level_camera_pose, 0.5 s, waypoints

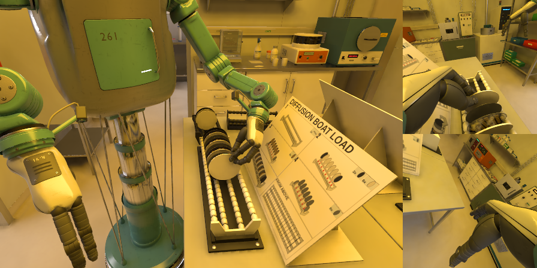R -198 305 226, 0 100 0, 64 0 -77, 96, tips 15 -12 123, 21 106 124, 4 106 125. L 100 382 526, -57 81 -12, -20 0 98, 0, tips 15 -38 124, 21 -49 125, 4 -52 124. Base. Camera 517, 0 50 87, 100 -1 0
R451576306500600500564500423096t500500500i500500500m500500500 L525595381443581488480500598000t500500500i500500500m500500500 B500500500

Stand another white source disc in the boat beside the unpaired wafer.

L525600381442581496483493598000t503489496i500503498m500503498
